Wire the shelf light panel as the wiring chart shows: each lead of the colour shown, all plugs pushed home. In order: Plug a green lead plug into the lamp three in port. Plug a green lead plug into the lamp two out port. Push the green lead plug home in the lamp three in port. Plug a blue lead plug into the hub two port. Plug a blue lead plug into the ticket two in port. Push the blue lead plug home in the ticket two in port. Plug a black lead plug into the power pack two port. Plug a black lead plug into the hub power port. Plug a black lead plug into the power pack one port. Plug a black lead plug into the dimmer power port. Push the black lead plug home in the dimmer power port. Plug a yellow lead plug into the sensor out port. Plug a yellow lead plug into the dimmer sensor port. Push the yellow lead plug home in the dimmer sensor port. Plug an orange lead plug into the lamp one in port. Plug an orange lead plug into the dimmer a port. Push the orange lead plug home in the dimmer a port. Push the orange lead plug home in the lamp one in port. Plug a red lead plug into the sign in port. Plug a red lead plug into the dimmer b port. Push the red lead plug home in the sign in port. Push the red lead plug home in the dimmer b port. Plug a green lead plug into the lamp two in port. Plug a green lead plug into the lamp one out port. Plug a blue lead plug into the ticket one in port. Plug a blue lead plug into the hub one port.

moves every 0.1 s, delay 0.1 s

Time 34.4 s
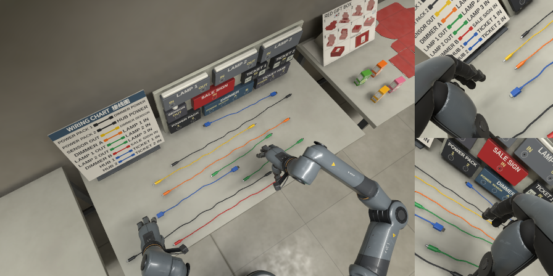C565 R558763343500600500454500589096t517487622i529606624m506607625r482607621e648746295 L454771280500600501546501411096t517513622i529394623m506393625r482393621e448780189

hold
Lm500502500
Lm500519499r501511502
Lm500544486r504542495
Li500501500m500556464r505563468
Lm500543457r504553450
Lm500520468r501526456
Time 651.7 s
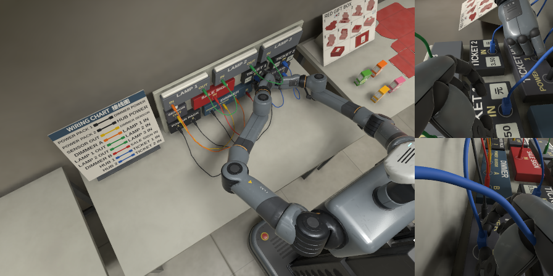C565 R586811479450552570414477455003t516535607i525563609m506545564r486543557e675767388 L556774454461555574421522442015t518475608i526432609m506456575r487460567e522741324

hold
hold
R500501501
R499501503
R498500503
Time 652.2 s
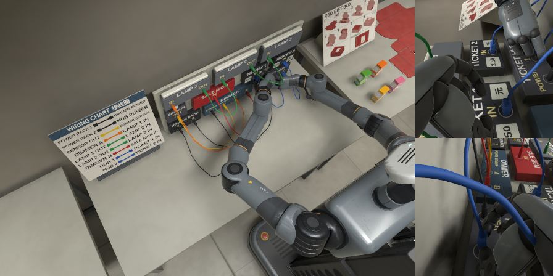C565 R586811480450552570414477455003t516535607i525563609m506545564r486543557e675767388 L556774454461555574421522443015t518475608i526432609m506456575r487460567e522741324

R498500503
R498500503
R498499503
R497499504 L499500500
R497499505
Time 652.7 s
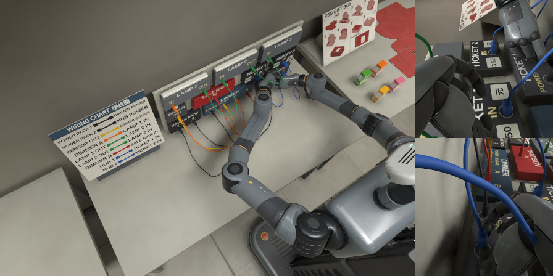C565 R586812480450552569414477455003t516535607i525563608m506545564r486543557e673767389 L557774454461555574421522443015t518475608i526432609m506456575r487460567e522741324

R497499506
R496499506
L499501501
hold
hold
R498499502
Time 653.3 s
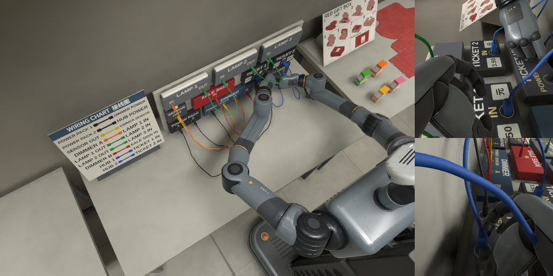C565 R586812481450552569414477455003t516535607i525563608m506545564r486543557e672767389 L557773454461555574421522443015t518475608i526432609m506456575r487460567e522740324

R500499499
R500499499
R501499498
R501499499 L501500500
R501500500 L501500500
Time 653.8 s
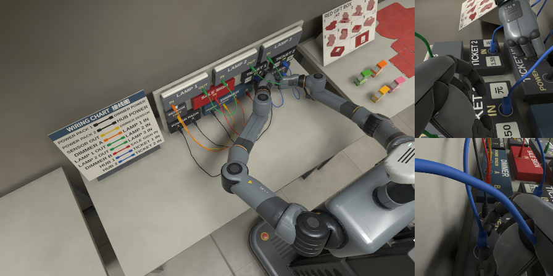C565 R585811480450552570414477455003t516535607i525563609m506545564r486543557e674767389 L556774454461555574421522442015t518475608i526432609m506456575r487460567e522740324

hold
hold
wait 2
R501499499
hold
hold
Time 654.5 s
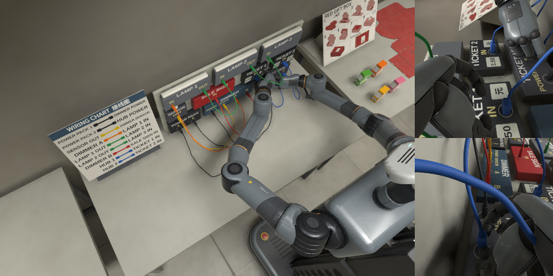C565 R586811480450552570414477455003t516535607i525563609m506545564r486543557e674767388 L556774454461555574421522443015t518475608i526432609m506456575r487460567e522741324

R500500500
hold
hold
R502499496
R503498494
R502499497
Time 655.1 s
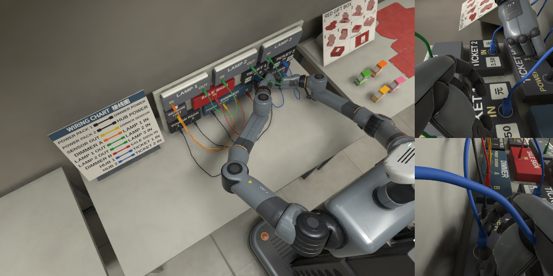C565 R587811479450552570414477455003t516535607i525563609m506545564r486543557e675767388 L556774454461555574421522443015t518475608i526432609m506456575r487460567e522741324

R499499502
R497499502 L499500500
hold
hold
hold
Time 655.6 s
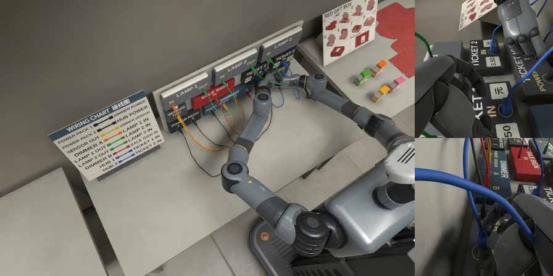C565 R586811479450552570414477455003t516535607i525563609m506545564r486543557e676767388 L556774454461555574421522443015t518475608i526432609m506456575r487460567e522741324

R499501502
R498502504
R498501504
R499500503500500499500
R500500503
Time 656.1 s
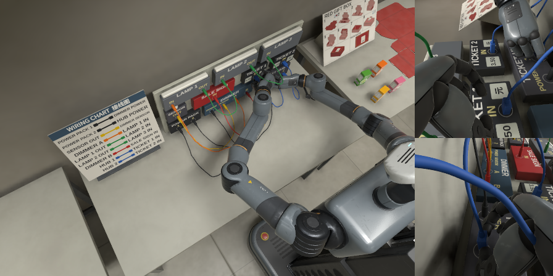C565 R585811480450552570414477455003t516535607i525563609m506545564r486543557e674767389 L556774454461555574421522443015t518475608i526432609m506456575r487460567e522741324

R499499504 L501500500
R498499505
R497499505 L499500500
hold
hold
